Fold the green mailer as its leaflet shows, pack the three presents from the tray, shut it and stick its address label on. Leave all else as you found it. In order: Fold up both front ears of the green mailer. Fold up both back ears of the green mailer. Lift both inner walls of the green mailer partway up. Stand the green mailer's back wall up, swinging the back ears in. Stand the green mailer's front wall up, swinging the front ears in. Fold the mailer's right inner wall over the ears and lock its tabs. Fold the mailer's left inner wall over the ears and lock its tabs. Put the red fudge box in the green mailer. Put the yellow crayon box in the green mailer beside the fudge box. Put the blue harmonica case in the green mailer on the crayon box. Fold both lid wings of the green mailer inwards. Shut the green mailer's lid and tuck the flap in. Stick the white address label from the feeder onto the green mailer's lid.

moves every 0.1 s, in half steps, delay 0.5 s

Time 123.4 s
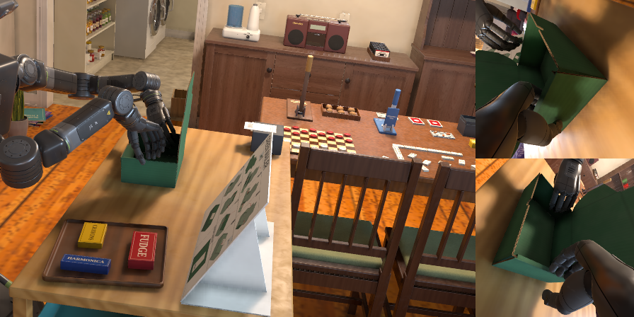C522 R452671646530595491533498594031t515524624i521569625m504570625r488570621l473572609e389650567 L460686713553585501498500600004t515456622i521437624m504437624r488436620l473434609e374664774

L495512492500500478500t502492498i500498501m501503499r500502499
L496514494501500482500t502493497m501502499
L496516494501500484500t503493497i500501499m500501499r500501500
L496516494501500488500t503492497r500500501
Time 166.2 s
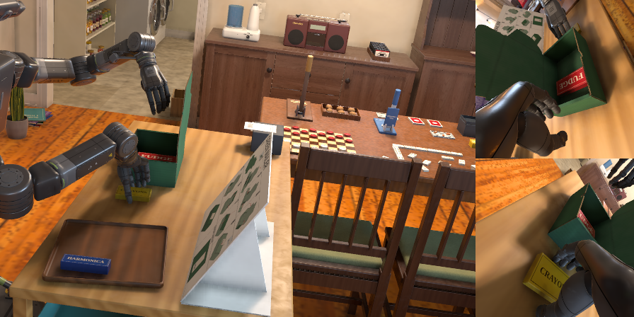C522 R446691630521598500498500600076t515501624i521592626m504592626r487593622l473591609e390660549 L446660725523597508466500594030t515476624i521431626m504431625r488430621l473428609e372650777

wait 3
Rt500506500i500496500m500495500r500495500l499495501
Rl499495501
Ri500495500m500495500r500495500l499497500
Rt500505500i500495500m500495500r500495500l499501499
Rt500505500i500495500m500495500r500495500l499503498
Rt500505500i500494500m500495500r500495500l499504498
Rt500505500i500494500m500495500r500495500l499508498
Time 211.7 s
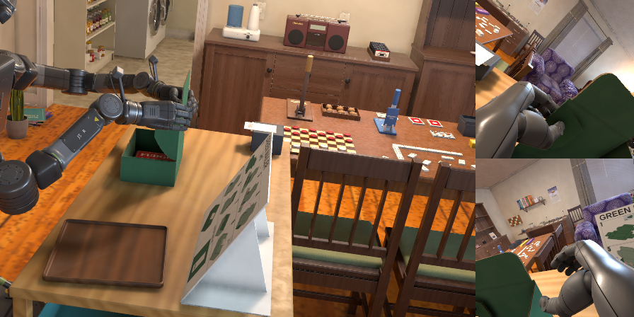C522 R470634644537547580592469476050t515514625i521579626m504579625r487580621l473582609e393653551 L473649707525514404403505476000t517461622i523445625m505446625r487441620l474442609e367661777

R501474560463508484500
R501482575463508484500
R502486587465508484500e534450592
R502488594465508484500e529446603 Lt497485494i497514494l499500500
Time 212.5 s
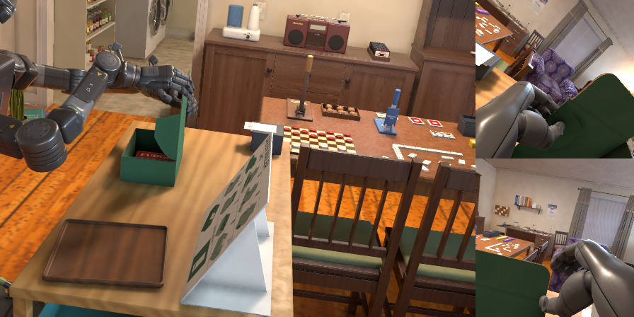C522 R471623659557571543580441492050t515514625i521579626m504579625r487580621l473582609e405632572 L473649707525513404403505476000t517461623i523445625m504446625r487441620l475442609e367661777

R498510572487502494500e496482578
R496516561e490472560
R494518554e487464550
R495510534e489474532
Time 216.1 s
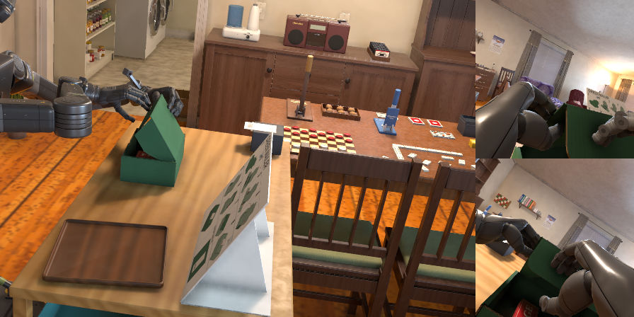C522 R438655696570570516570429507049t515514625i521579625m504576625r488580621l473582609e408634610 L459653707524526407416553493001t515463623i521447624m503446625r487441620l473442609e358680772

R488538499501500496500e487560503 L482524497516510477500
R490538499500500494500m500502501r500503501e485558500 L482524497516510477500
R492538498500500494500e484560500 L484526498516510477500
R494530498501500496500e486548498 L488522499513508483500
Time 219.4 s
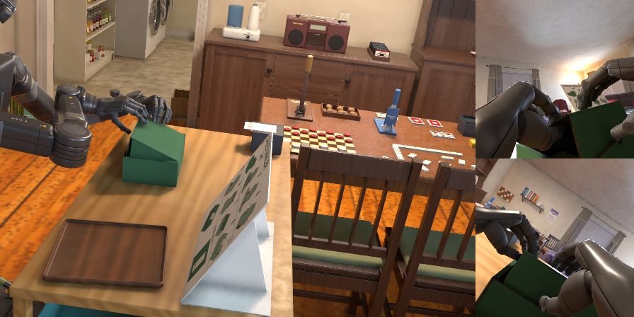C522 R437664692566574515574433508051t515514625i521579625m504580625r487580622l473582609e407652607 L449664707523540411445581522001t514464624i520449623m509447623r488442620l473442609e355694762

Lt503485495i500504498m503510495
R498498499 Lt501496499i500501500m502503499
Lt500501500i500499500m501500500r500499500l500499500
Lt499501500i500499500m500498500r500498500l500498500
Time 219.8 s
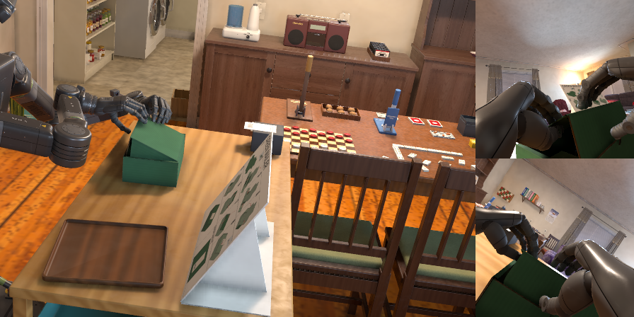C522 R437664692566574515574433508051t515514625i521579625m504580625r487580622l473582609e407652607 L449664706523540411445581522002t513464623i521448624m502446623r488442620l473442609e355694762

R497498497 Lt499502500i500498500m499498500r500497500l500497500
Lt500501499i500498500m499497500r500497500l500497500
Lt500502499i500496500m499496500r500497500l500496500
Lr500499500
Lm500497500r500501500
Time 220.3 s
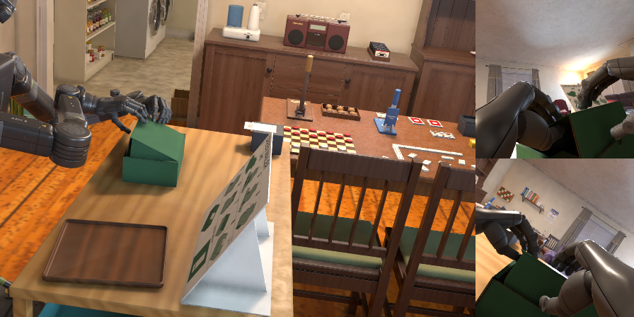C522 R437664692566574515574433508051t515514625i521579625m504580625r487580622l473582609e407652607 L449664707523540411445581522004t514465624i521447624m503446623r488442620l473442609e355694762

hold
Lm500499500
Lt501498500i499500499m500501500
L498496501t503499501i500497501m502497502r500499501
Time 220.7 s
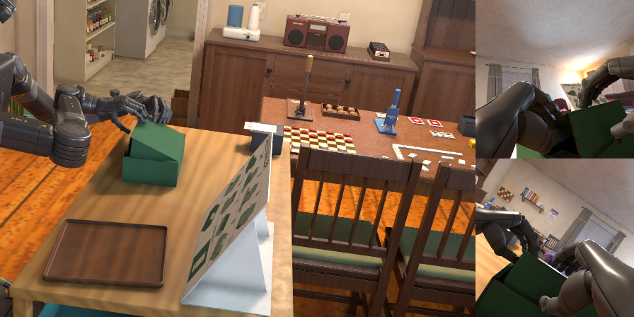C522 R436664692566574515574433508051t515514625i521579625m504580625r487580622l473582609e407652607 L449665707523540411445580522013t513470624i521444624m502442623r488439620l473438609e355694762

L493496519t503495499i500499500m502498501r500503501l499504501
L486496538i500500501
R496500499499500502500 L482492553t501499501i500497501m501499501r500497500l500497500
R494506498 L480486559t500501501
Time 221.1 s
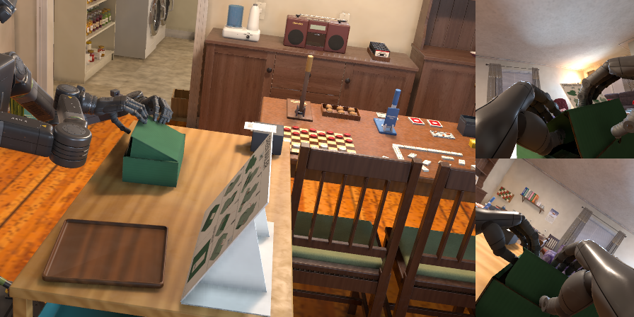C522 R436664692566574515574433508051t515514625i521580625m504580625r487580622l473582609e407652607 L449665707523540411445580522016t513471623i521442624m502439623r488439620l473436609e355694762

R490518497500500506500 L481482555e483482525
R486532498500500508500i500498501 L480480544
R484538498499500510500m500498500 L479478534
R486538498497500510500 L480478528
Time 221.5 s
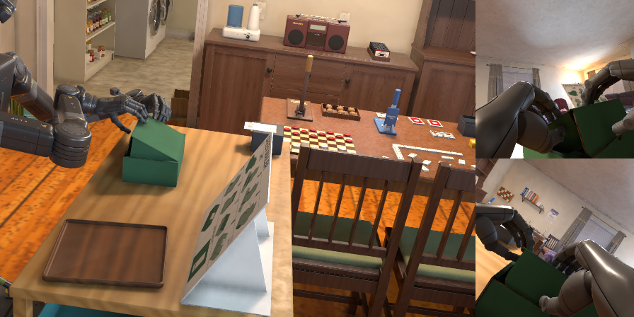C522 R436664692566574514574433508051t515514625i521580625m504580625r487580622l473582609e407652607 L447664714523540411445580522015t515468623i521439625m504437625r487441621l472439609e353693764

R490536497498500508500 L480478522
R492532498500500508500m500498500e498514501 L481480518
R494520498 L487486511
Ri500500499
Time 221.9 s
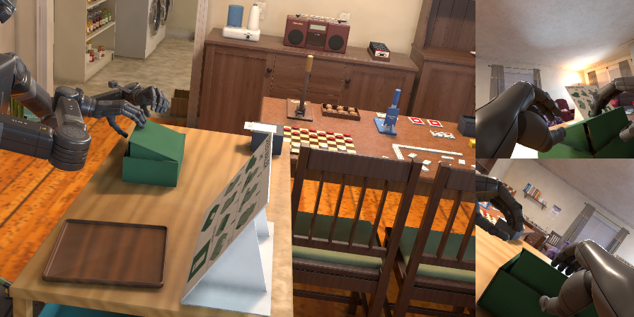C522 R434669692562577514577437508051t515514625i521580626m504580625r487580622l473582609e407656607 L443661724523540411444580522018t515469624i521437625m504436626r487436621l473434609e349690768

Rm500497500
R497494497
R497478497
R494460498
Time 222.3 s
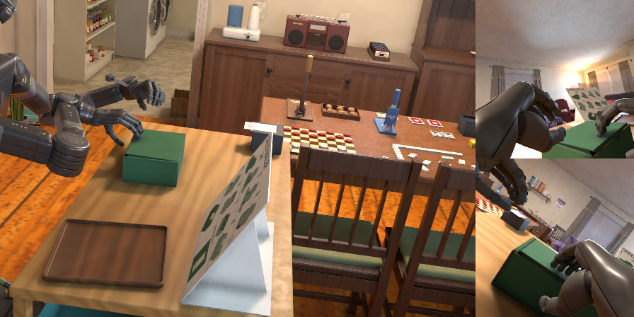C522 R432676692558581514580441508051t515514625i521579626m504581625r487580622l473582609e406659607 L440657728523540411445580522018t515469624i521437625m504436626r487436621l473434609e347688771

R488438499m500501500e508458510
R482434497e510438511
R486454498e508450508
R492484498 L497498497
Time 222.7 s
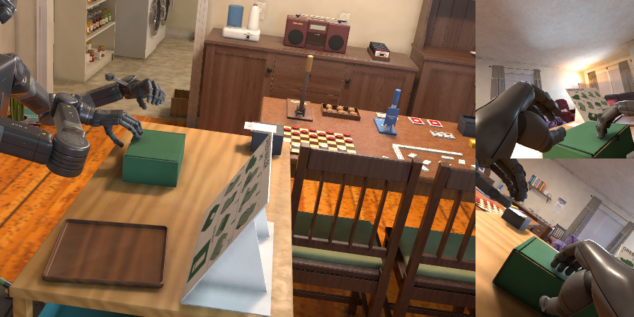C522 R432675692558581514580441508050t515514625i521579625m504578626r487580622l473582609e406658607 L440657728523540411444580522018t515469624i521437625m504436626r487436621l473434609e347688771

hold
L499496498
hold
hold
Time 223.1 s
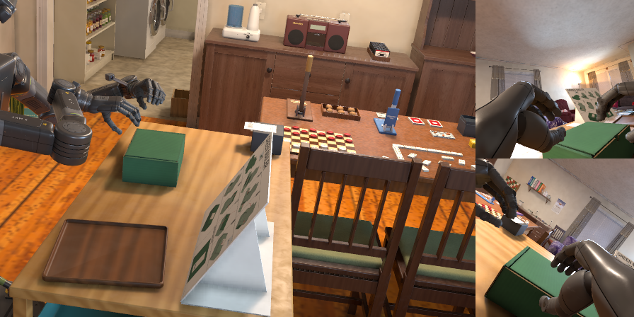C522 R430664692558580514580441508050t515514625i521579625m504579626r487580622l473582609e408649609 L440657728523540411445580522018t515469624i521437625m504436626r487436621l473434609e347688771

hold
L497496497
hold
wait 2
B500503500
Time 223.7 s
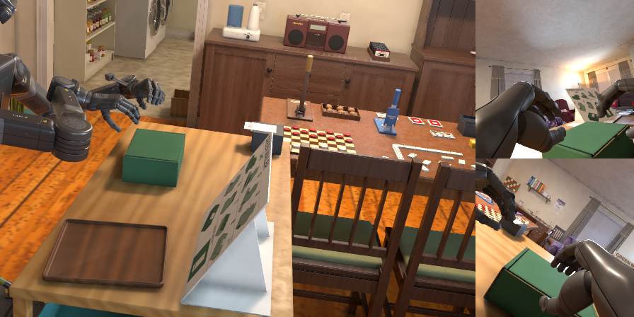C522 R430664692558581514580441508050t515514625i521579625m504579626r487580622l473582609e408649609 L440657728523540411445580522018t515469624i521437625m504436626r487436621l473434609e347688771

B501511500
B501523500
L498500506 B502535500
B502545500
B503552500
B502555500
B503558500
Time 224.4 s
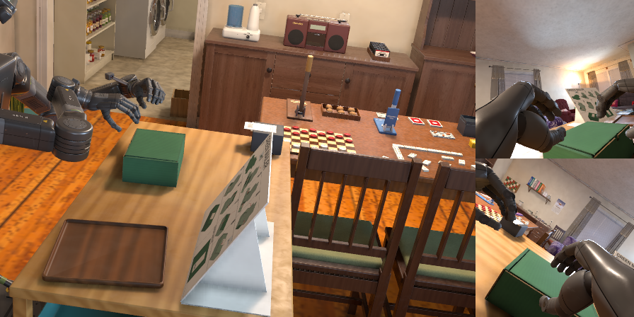C522 R430664695558581514580441508050t515514625i521579625m504579626r487580622l473582609e408649613 L440657731523541412445580522018t515469624i521437625m504436626r487436621l473434609e347688775

B503556500
B503553500
B502546500
B502538500
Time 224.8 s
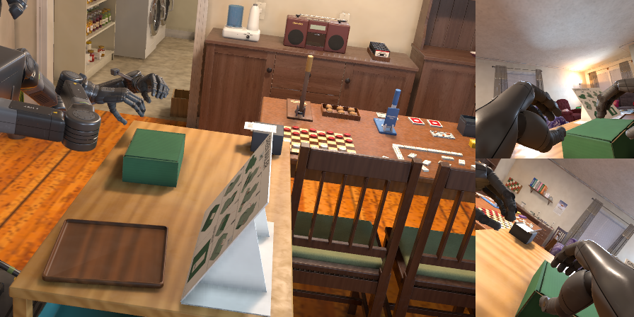C522 R431664717557581514580441508050t515514625i521579625m504579626r487580622l473582609e410649634 L441657753523540411444580522018t515469624i521437625m504436626r487436621l473434609e349688795

R497496495 B501527500
B500515500
hold
hold
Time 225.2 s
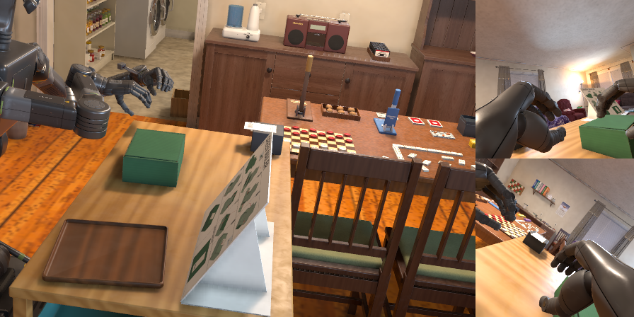C522 R433664739557581514580441508050t515514625i521579625m504579626r487580622l473582609e411649655 L443657775523540411445580522018t515469624i521437625m504436626r487436621l473434609e350688817

hold
hold
hold
hold
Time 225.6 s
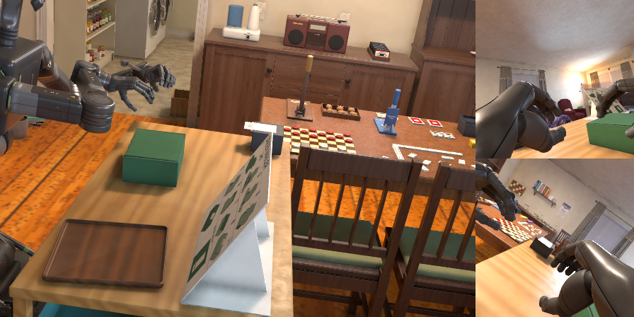C522 R433664747558581514580441508050t515514625i521579625m504579626r487580622l473582609e411649662 L443657783523540411445580522018t515469624i521437625m504436626r487436621l473434609e350688825

hold
hold
R514494456500492500500t500502500i500498500m500497500r500497500l500499500e508482444 L503452497500498500500t500502500i500498500m500499499r500498500l500498500
R528490418498484501500t500508500i500493500m500492500r500492500l500493500e509478387 L510408494502496499500t500507500i500494500m500494500r500494500l500494500
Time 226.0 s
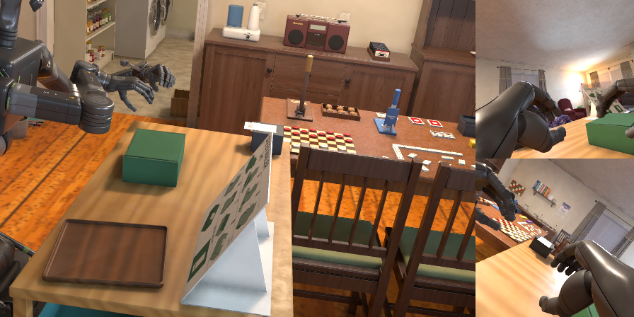C522 R433664746558581514580441508050t515514625i521579625m504579626r487580622l473582609e411649663 L443657782523540411445580522018t515469624i521437625m504436626r487436621l473434609e350688825

R536488396497480503500t500512500i500488500m500488500r500488500l500489500e500484359 L520396487505490497500t500506500
R532488401497480503500t500512500i500489500m500488500r500487500l500489500e486492364 L530418481507484496500m500496500
R527490414498482501500t500510500m500494500r500494500l500490500e478494380 L547452479510476494500
R524490424498484501500t500504500i500496500m500496500r500495500l500495500e473492391 L562474477512470493500
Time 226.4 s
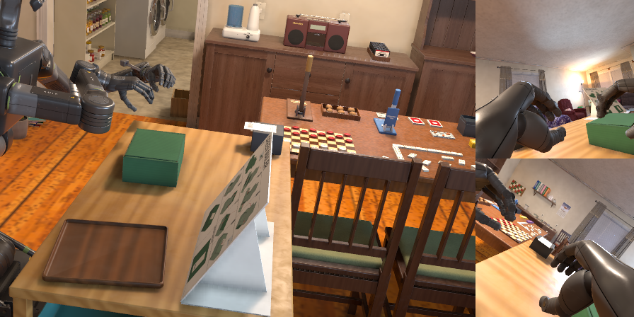C522 R434664744557581515580441510050t515514625i521579625m504579626r487580622l473582609e412648659 L443655782523540411444580522018t515470624i521437625m504436625r487436621l473434609e351687826

R523492428498484501500t500500499i500500501l500497500e466494400 L572492471514466493500
R525490428498486501500t500506498i500497499m500496499e461492405 L577494467514464493500
R525490428498486501500t500501500i500498500m500499500e456490410 L578494465517462492500
R523492429498486501500t500504499i500497499m500499499e452490417 L575498466517464492500
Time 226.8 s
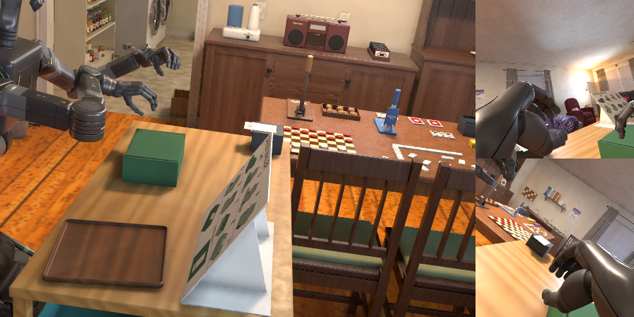C522 R441662724553582520579443522024t515528625i521566625m504565626r487566622l473569610e410645631 L451638779533544417444581520029t515475624i521431625m504431625r487430621l473428609e357677830

R519492437499486502500t501508498i500495499m500498499e453490428 L568498470515468491500
R517492442500488500500t500499500i500500501m500501500e456490439 L559498472512472493500
R518494447498490499500i500501501 L557498472512472493500
R522492440498488501500t499494502 L568498470512468493500
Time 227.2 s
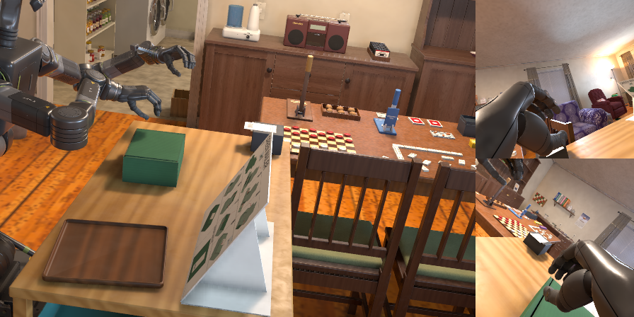C522 R446660710550583524577444532016t515532623i521564625m504562625r487564622l473566610e402643611 L468637774554550432443581515030t515475624i521431625m504431625r487430621l473428609e364669832

R524492432497486503500 L577496468513464491500
R524492426498486501500 L580498465515462491500
R524492426498486501500 L577502467517462492500
R523492428498484501500 L572512469514466493500
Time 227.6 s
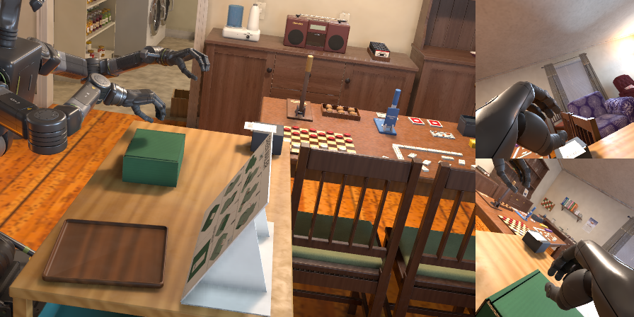C522 R451659698547584528574445539015t515533623i521563626m504563625r487563622l473566610e393641597 L481637769569553450445583511030t515475624i521431625m504431625r487430621l473428609e373666828

R526490426498484501500e455466467 L563528473514470495500
R527490422498484501500 L546554481509476496500
R528490418498484501500e468486481 L530578487507484496500
R530490417498484501500e477518486 L519596492505490497500
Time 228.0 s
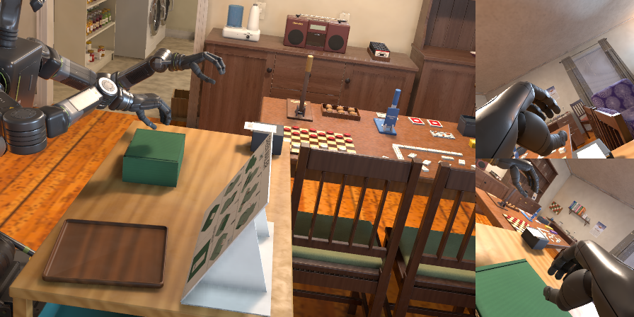C522 R456658684543585530570447548018t515530625i521563626m504563625r487563622l473566610e382638587 L498637763581552474448585506030t515475624i521431625m504431625r487430621l473428609e389676808

R526490426498484501500e489528493 L511594497502494499500
R514494456498488501500 L504564499
hold
L497496503
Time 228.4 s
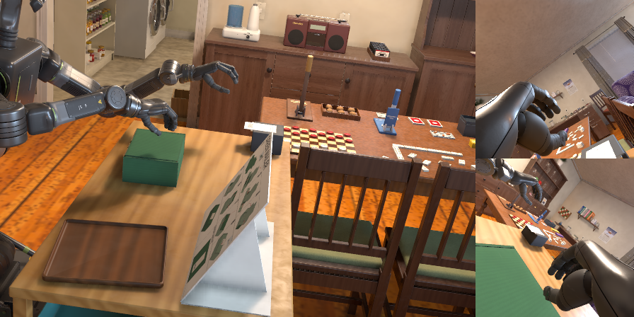C522 R462657668539586534565449556018t515530625i521563626m504563625r487563622l473566610e373632581 L509647759586551492449586503030t515475624i521431625m504431625r487430621l473428609e394684791

hold
hold
hold
R499498504 L499498504
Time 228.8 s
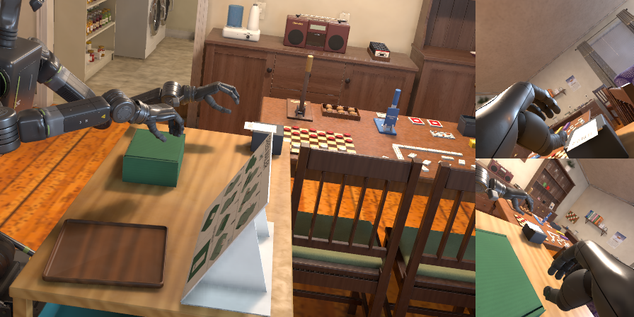C522 R465656657535587536561450561018t515530625i521563626m504563625r487563622l473566610e372636580 L511660758586550494450586503030t515475624i521431625m504431625r487430621l473428609e390691786

R498498506
hold
hold
hold
Le503494511
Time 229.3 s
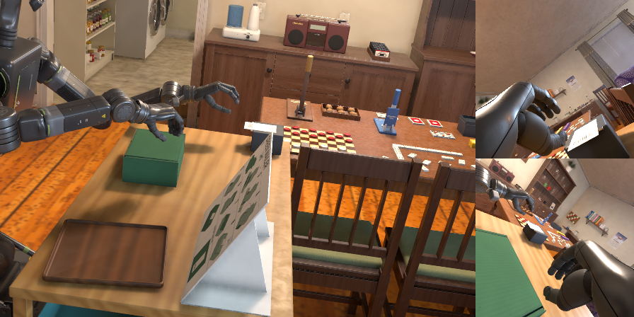C522 R465656657535587535561450562018t515530625i521563626m504563625r487563622l473566610e372636580 L511660759586550494450586503030t515475624i521431625m504431625r487430621l473428609e390691786

Le504482532
Le505472545
Le506464549
Le506462547
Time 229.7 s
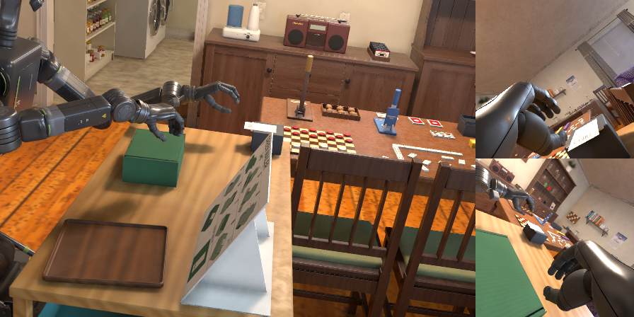C522 R465656658535587535561450562018t515530625i521563626m504563625r487563622l473566610e372636580 L511660759586550494450586503030t515475624i521431625m504431625r487430621l473428609e390691786

Le509458546
Le507454543
Le508450541
L498496501500500500500e509448537
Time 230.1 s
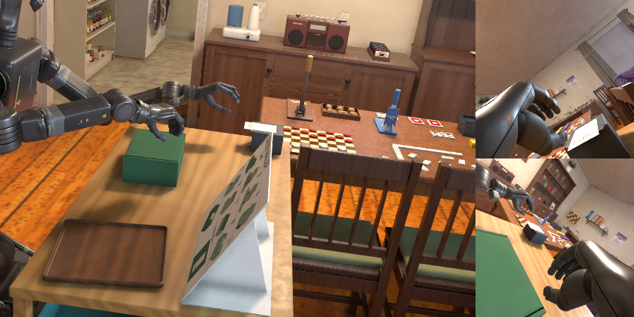C522 R465656658535587535561450562018t515530625i521563626m504563625r487563622l473566610e372636580 L511660759586550495450586503030t515475624i521431625m504431625r487430621l473428609e391686794

Le510446534
Le511444530
Le510446523
hold
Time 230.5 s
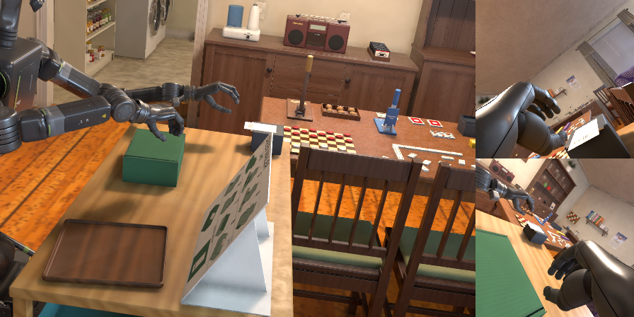C522 R465656658535587535561450562018t515530625i521563626m504563625r487563622l473566610e372636580 L511660759586550495450587503030t515475624i521431625m504431625r487430621l473428609e392680801

hold
L498500501
hold
hold
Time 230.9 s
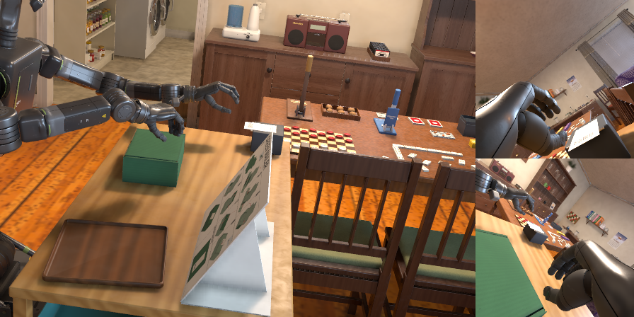C522 R465656658535587535561450562018t515530625i521563626m504563625r487563622l473566610e372636580 L511660759586550495450587503030t515475624i521431625m504431625r487430621l473428609e394666810

L506522500
L515548498e506524477
L522560495
L524550496
L524540496
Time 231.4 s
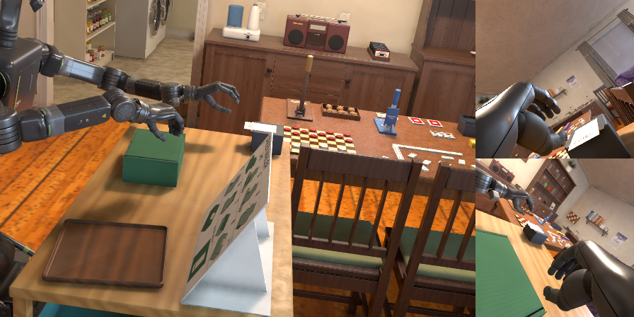C522 R465656658535587535561450562018t515530625i521563626m504563625r487563622l473566610e372636580 L511660759586550495450586503030t515475624i521431625m504431625r487430621l473428609e394665810

L525526498
L529514499
L532506498
L534500497
